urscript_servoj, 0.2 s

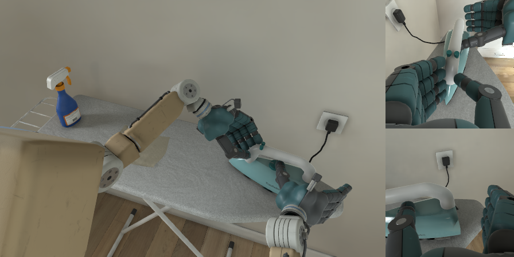R joints 2 24 119 -5 -54 127, 604 -391 967, 91 -22 -35, -27 -96 -10, 156, tips 0 -96 181, 43 93 184, 14 93 184, -14 93 184, -43 93 184. L joints 64 -6 45 51 -80 26, 662 -185 987, 3 -77 -64, -100 -5 1, 17, tips 0 23 180, 43 -19 183, 14 -19 183, -14 -19 183, -43 -19 183. Torso joints 518. Camera -21 -228 1702, 69 22 -69, 33 -94 2
servoj([0.0274, 0.4241, 2.0844, -0.0808, -0.9456, 2.2095]) # right
rq_move(0) # right
set_thumb([0.000, -0.096, 0.181]) # right
set_index([0.043, 0.093, 0.184]) # right
set_middle([0.014, 0.093, 0.184]) # right
set_ring([-0.014, 0.093, 0.184]) # right
set_little([-0.043, 0.093, 0.184]) # right
servoj([1.1130, -0.1025, 0.7823, 0.8941, -1.4034, 0.4615]) # left
rq_move(228) # left
set_thumb([0.000, 0.023, 0.180]) # left
set_index([0.043, -0.019, 0.183]) # left
set_middle([0.014, -0.019, 0.183]) # left
set_ring([-0.014, -0.019, 0.183]) # left
set_little([-0.043, -0.019, 0.183]) # left
set_torso([0.518])

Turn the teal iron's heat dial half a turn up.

servoj([0.0286, 0.4064, 2.0712, -0.1003, -0.9600, 2.1577]) # right
set_thumb([0.000, -0.097, 0.180]) # right
servoj([1.1176, -0.1045, 0.7755, 0.8953, -1.4019, 0.4592]) # left
rq_move(233) # left
set_thumb([0.000, 0.021, 0.180]) # left
set_index([0.043, -0.018, 0.183]) # left
set_middle([0.014, -0.018, 0.183]) # left
set_ring([-0.014, -0.018, 0.183]) # left
set_little([-0.043, -0.018, 0.183]) # left
